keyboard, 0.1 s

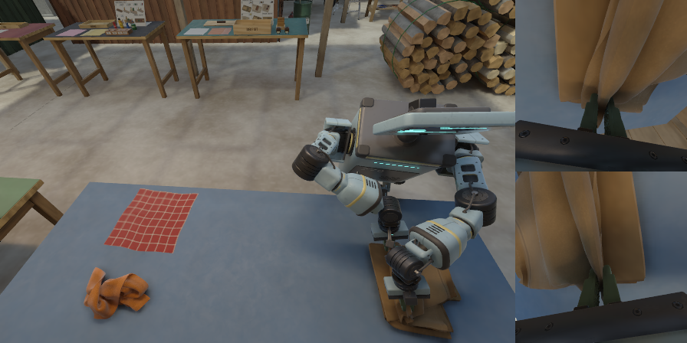R 473 870 416, 27 94 -19, -95 29 8, 7. L 453 867 212, 28 91 -31, 94 -32 -8, 11. Base. Camera 1736, -3 72 69, 100 4 0

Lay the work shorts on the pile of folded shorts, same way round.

R> a4 f2 w1 j1 x2 L> a4 f2 w2 j1 x2
